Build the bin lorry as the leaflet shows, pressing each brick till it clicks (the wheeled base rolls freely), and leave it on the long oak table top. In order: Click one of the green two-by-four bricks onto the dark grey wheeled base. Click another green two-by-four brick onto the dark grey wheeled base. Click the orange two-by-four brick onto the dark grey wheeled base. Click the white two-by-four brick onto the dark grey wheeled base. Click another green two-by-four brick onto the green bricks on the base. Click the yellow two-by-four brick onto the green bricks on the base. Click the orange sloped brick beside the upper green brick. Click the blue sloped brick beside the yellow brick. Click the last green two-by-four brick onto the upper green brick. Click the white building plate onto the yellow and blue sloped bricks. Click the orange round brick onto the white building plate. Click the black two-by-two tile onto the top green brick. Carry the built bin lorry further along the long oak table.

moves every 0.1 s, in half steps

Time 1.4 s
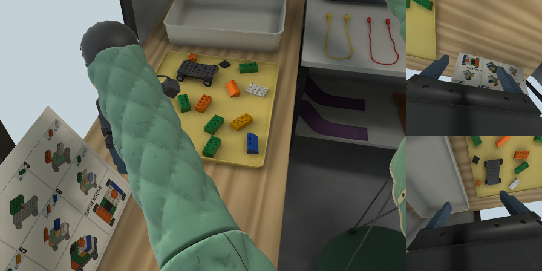C546 R496620529500600500481500402110e616592559 L463631364500600500481500402110e524593255

R502496497500500500469 L502498497
R513508492500510500500 L500490483
R527528485500524500500 L496480461
R543548476500538500500 L489474434
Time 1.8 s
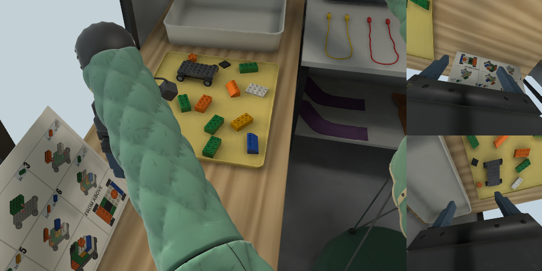C546 R499624527500600500469500405080e618594560 L462629359500600500481500402110e526594253

R554566471500550500500 L484476414e522508461
R559576470500554500500 L482484403
R559580470500554500500e534530518 L483490408
R556582471500552500500e530528516 L486496425
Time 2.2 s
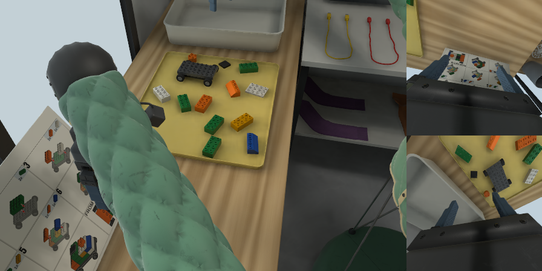C546 R511641521500600500435500424079e628601565 L458626341500600500481500402110e532596242

R556584471500552500500e529532515 L490496444
R554582471498552499500e524536514 L495498468
R554582471498550499500e523534513
R553584473500548500500e521534512
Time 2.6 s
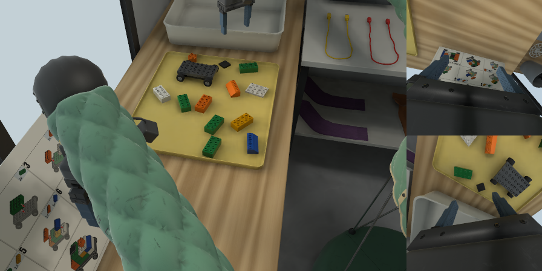C546 R523659515500600500412500453079e636608569 L457626335500600500481500402110e534597238

R551586475500548500500e524532511
R547582477500544500500
R542576478500538500500
R532566481500530500500
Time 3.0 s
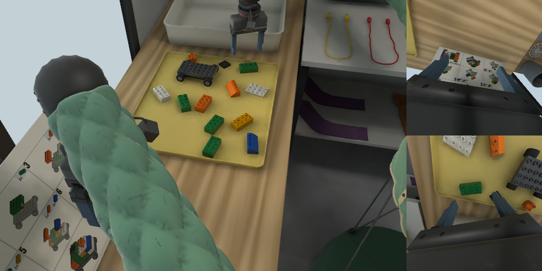C546 R532677511500600500402500482079e642616572 L457626335500600500481500402110e534597238

R522546489500520500500
R512526494500510500500
R505506496
hold
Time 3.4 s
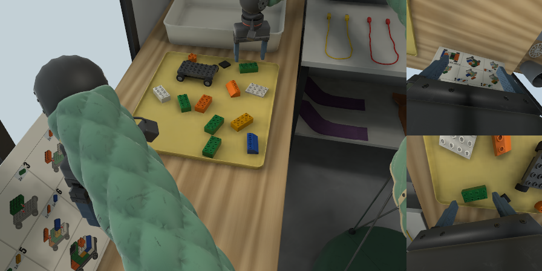C546 R534682510500600500401500489079e643619572 L457627335500600500481500402110e534597238

hold
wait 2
L502496497
R502494497 L503494495
hold
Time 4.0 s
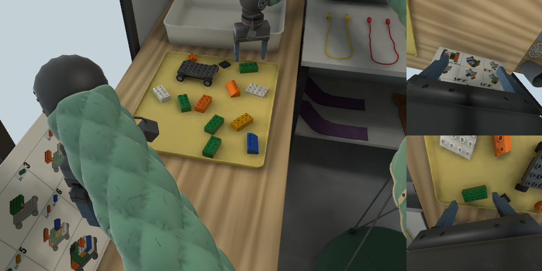C546 R534682510500600500401500488079e644619572 L457626335500600500481500402110e534597238

hold
hold
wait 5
R500522500500502500500
R500544500
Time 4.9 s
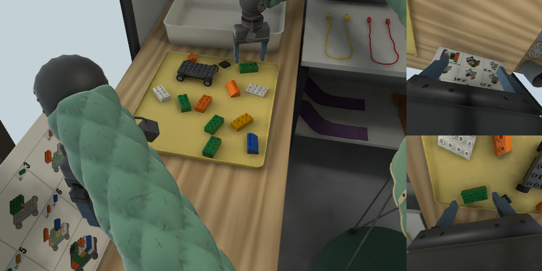C546 R534686510500600500401500489079e643619572 L457626335500600500481500402110e535597238

R500548500e486520503
R500534500499500502500
R503518499
hold
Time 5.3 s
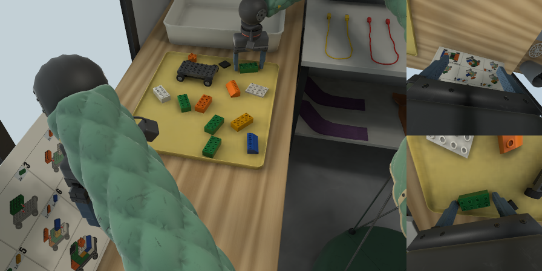C546 R534692510500600500401500489079e643623573 L457626335500600500481500402110e535597238

hold
hold
R501498498500500500471
hold
R501496498
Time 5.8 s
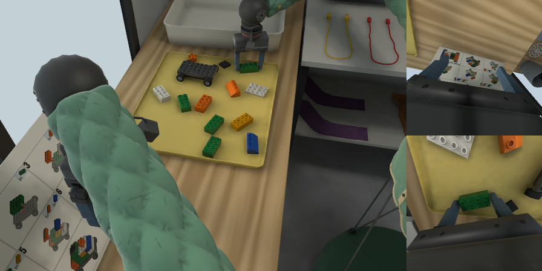C546 R534692510500600500401500489063e643623573 L457626335500600500481500402110e535597238

hold
R499492497
R495474497500502500500
R485452497500506500500
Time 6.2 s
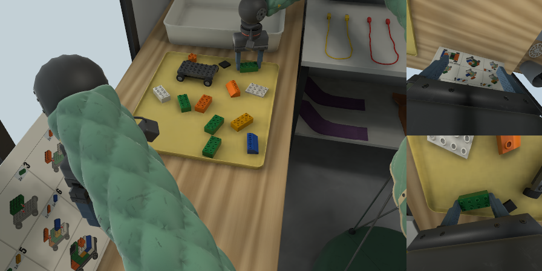C546 R533690510500600499401500490062e643623573 L457626335500600500481500402110e535597238

R459444496502512501500
R432450492502518501500
R414462492500524500500e403454475
R409476491500526500500e401456471
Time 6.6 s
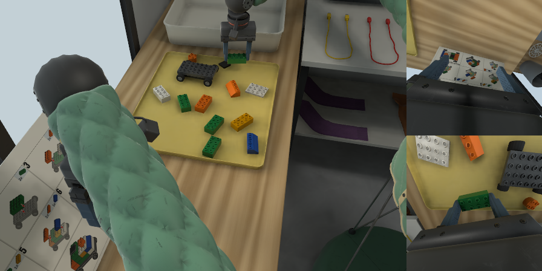C546 R520681509500600500400500503062e631616570 L457626335500600500481500402110e535597238

R406482491502526501500e401464468
R409490491502526501500e406472467
R412496490499526502500e407480465
R421500492499522502500e416484467
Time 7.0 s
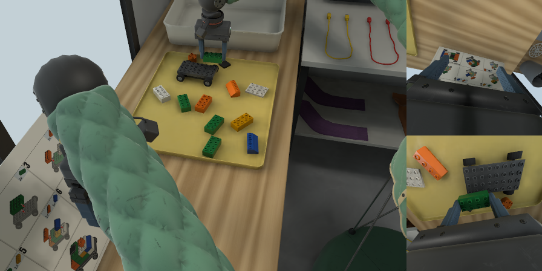C546 R500679507501600500402501522062e613609563 L457626335500600500481500402110e535597238

R440504495502516501500
R461504497502512501500
R482502498
hold
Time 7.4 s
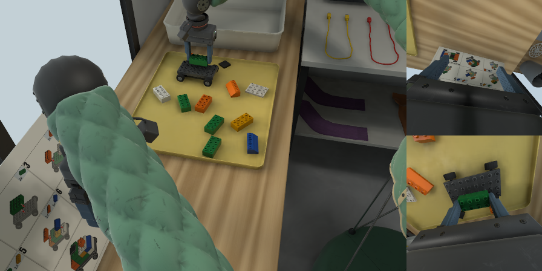C546 R491681507500600500405500531062e605607560 L457626335500600500481500402110e535597238

hold
hold
hold
hold
hold
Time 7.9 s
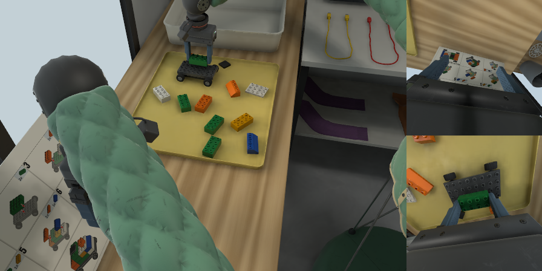C546 R491680507500600500405500531062e605607560 L457626335500600500481500402110e535597238

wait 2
R498502499
R498508499
R498510499
R500508500
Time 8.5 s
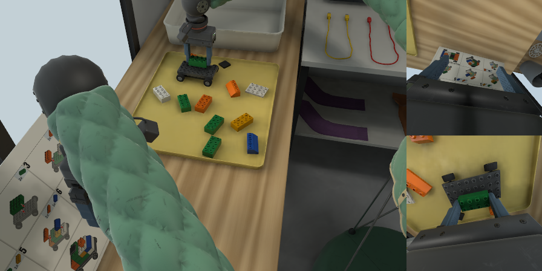C546 R490682506500600500405500531062e604608560 L457626335500600500481500402110e535597238

R501504498
R503502499
R503500502
R504500505
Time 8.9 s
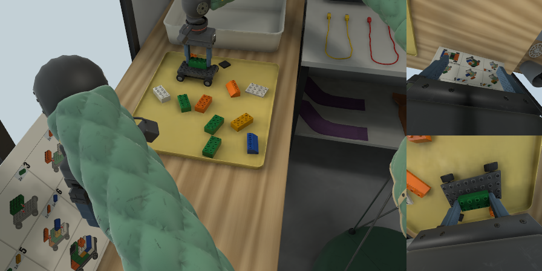C546 R490683507500600500405500531062e604608560 L457626335500600500481500402110e535597238

R503506502
R503510499
R503518499
R501526498
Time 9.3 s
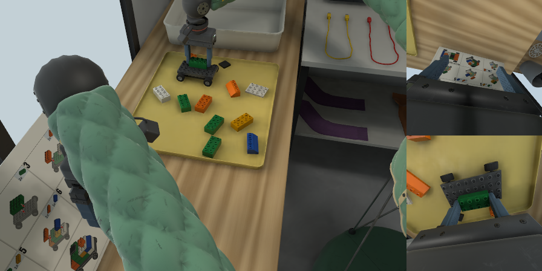C546 R490684507500600500405500531062e604609560 L457626334500600500481500402110e535597238

R502526501
R502522501
R503522499
hold
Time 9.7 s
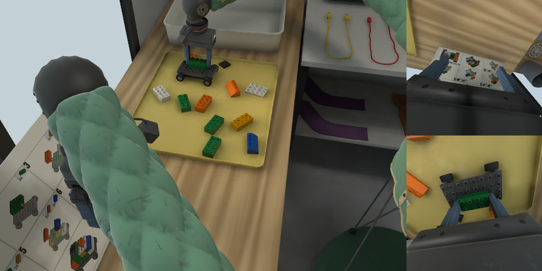C546 R490684507500600500405500531062e604609560 L457626334500600500481500402110e534597238

R503520499500500500506
R503510499
R503498499500500500513
R503496499
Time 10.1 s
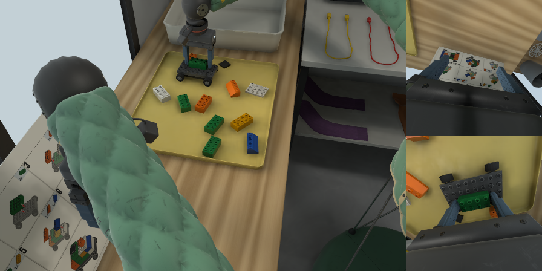C546 R490685507500600500405500531075e604610560 L457627335500600500481500402110e534597238

R504488498
R504466498e493484493
R501448491500504500504
R491454460500526500500
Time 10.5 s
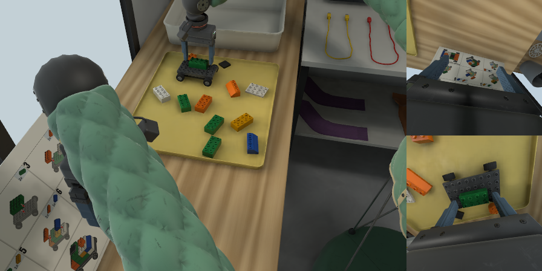C546 R490679507500600500405500532079e605607559 L457626335500600500481500402110e535597238

R481476426500552500500
R474496404500564500500e426474456
R475510403500566500500e424476452
R476516404500566500500e423480450
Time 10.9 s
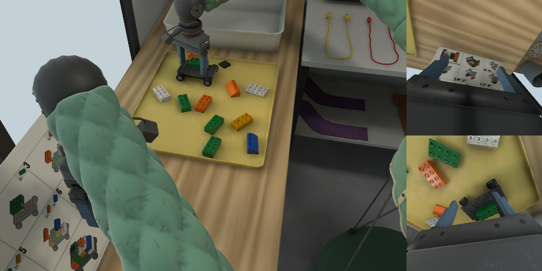C546 R485678489500600500427500568079e593601552 L457626335500600500481500402110e535597238

R479518408500566500500
R479520410500564500500
R481522422500556500500
R486520439500542500500
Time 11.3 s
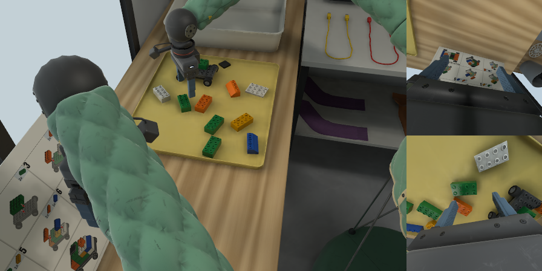C546 R480683470501600500464500593079e580598542 L457626334500600500481500402110e535597238

R492514463499526502500
R497508483499514502500
hold
hold
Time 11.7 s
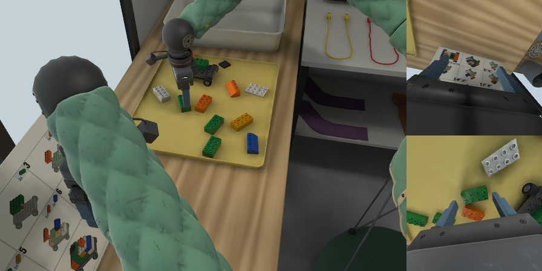C546 R479685465500600500477500597079e577598540 L457626334500600500481500402110e535597238

hold
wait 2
R503498502
Re490502493
hold
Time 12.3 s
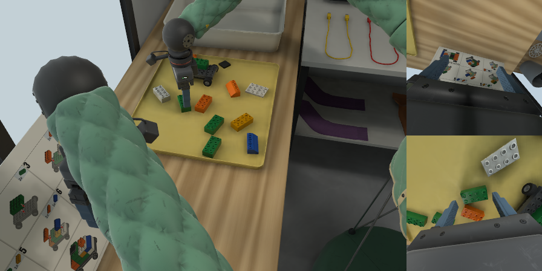C546 R479685465500600500476500597079e577598540 L457626334500600500481500402110e535597238

R502496501
hold
hold
R501506503500498500500
R499514504500494500500
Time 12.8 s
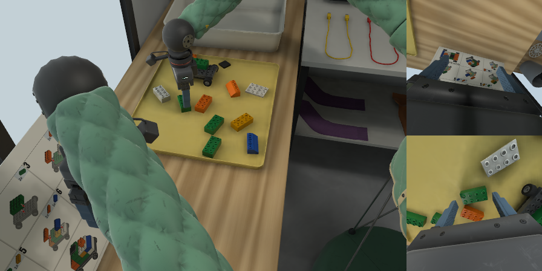C546 R479686465500600500475500597079e577598540 L457626334500600500481500402110e535597238

R501522503
R502526501
R503522502
R503514502
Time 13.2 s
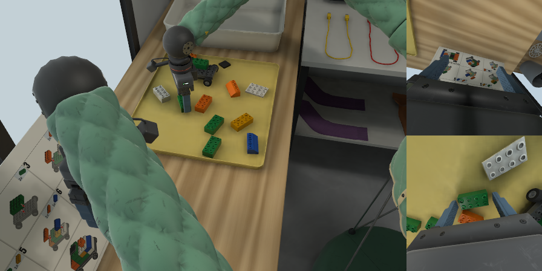C546 R479691466500600500474500596079e576600540 L457626334500600500481500402110e535597238

R502506501
hold
hold
R503498499
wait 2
R502498501500500500471
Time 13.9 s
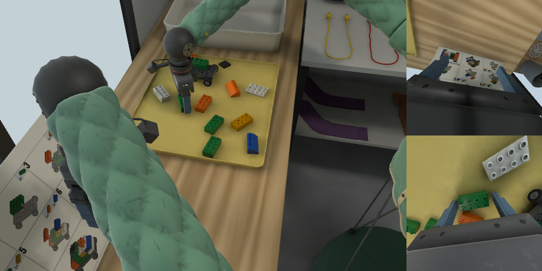C546 R479692466500600500474500596079e575601540 L457626334500600500481500402110e535597238

hold
hold
hold
hold
hold
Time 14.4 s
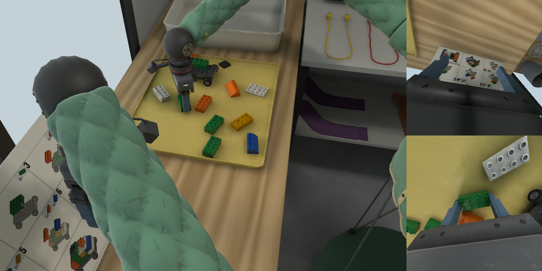C546 R479692466500600500474500596062e575601540 L457626334500600500481500402110e535597238

R502484501
R502458501
R506440516500488500500e509484501
R515436542500466500500e526488515
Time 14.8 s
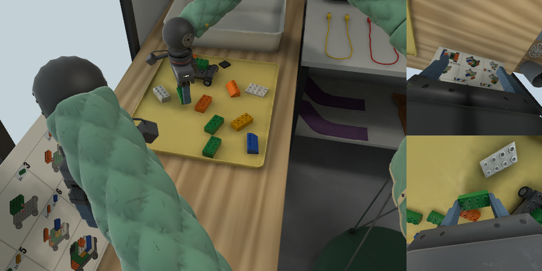C546 R479684468500600500467500594062e577598541 L457626334500600500481500402110e535597238

R520446562500448500500e538504529
R521462575500438500500e541518536
R522478578500436500500e539522534
R522484581500434500500e539526534
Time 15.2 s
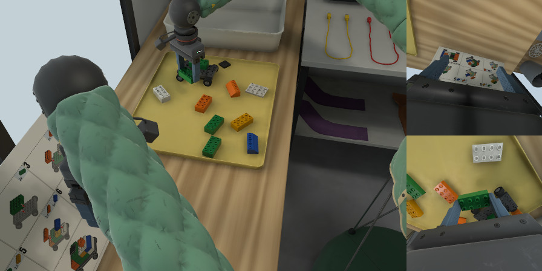C546 R483677483500600500429500571062e588599549 L457626334500600500481500402110e535597238

R523488576500436500500e536526529
R522492571500438500500e533522525
R518496559500448500500
R512500542500464500500
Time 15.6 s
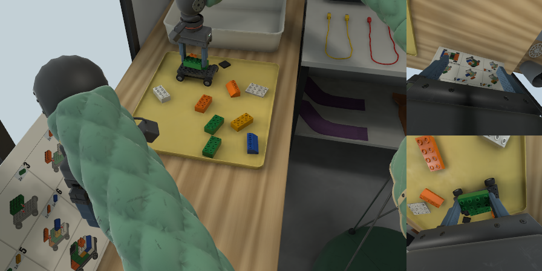C546 R487676497500600500407500537062e598603556 L457626334500600500481500402110e535597238

R509502523501480498500
hold
R501498498502498501500
R501496498
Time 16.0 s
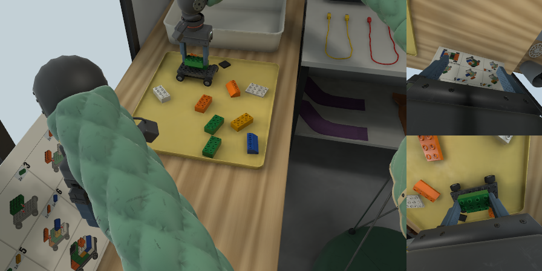C546 R487677499500600500405500531062e600605557 L457626335500600500481500402110e535597238

hold
hold
hold
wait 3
R501508498500498500500
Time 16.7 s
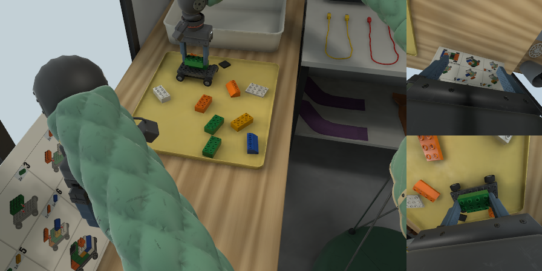C546 R488676499500600500405500531062e600605557 L457626335500600500481500402110e535597238

R502518497
R503524499
R503522499
R503518499
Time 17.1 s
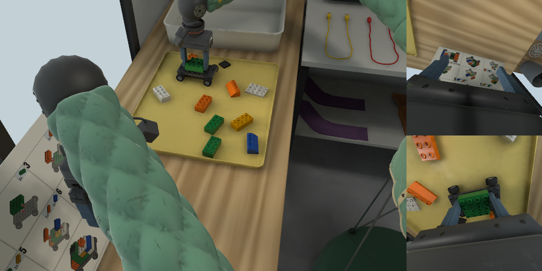C546 R488682499500600500405500530062e599607557 L457626335500600500481500402110e535597238

R503512499
R503506499
R503502499
R502502501
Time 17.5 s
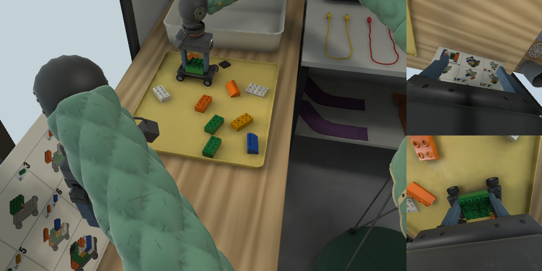C546 R488683499500600500405500530062e599608557 L457626334500600500481500402110e535597238

R502502504
R502508504
R503514502
R502520501
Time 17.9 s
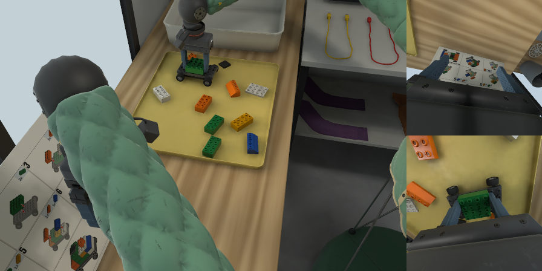C546 R488684500500600500405500530062e599608557 L457626334500600500481500402110e535597238

R502528501
R502528501e485508494
hold
hold
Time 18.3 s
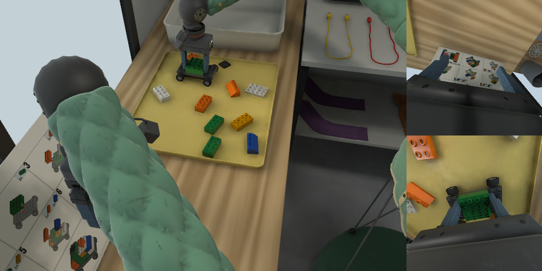C546 R488684500499600500405499530062e599608557 L457626334500600500481500402110e534597238

R503510502498500499506
R504500501498500499513
R504498501
R504488498
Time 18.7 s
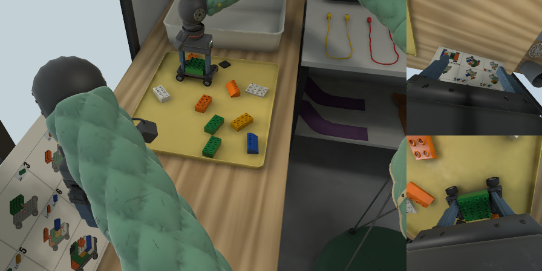C546 R488685500500600500405500530075e599608557 L457626335500600500481500402110e535597238

R504466498500496500500
R504446491500490500504
R509458470500466500500e482486488
R511484449500440500500e470494484
